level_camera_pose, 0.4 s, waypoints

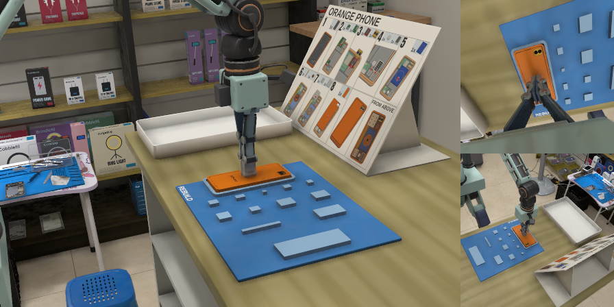R 5 430 1028, 0 100 0, 33 0 -94, 0. Camera 467, -2 36 93, 100 7 0
R501607507500600500533500406000

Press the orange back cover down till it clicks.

R500598506500600500533500406050
